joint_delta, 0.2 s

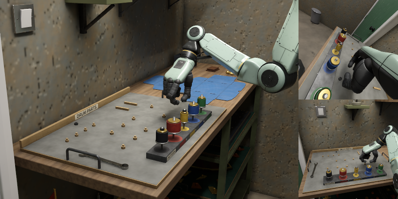R joints 8 10 101 40 -109 -80, 506 60 82, 0 0 -100, 8 100 0, 10, tips 22 35 129, 23 77 131, 8 52 89, -13 48 79. Torso joints 751. Base. Camera -164 1154 514, 57 -76 -31, -80 -60 1

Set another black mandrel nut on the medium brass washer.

R507511442493514441500t500500500i500500500m500500500r500500500 B500500500
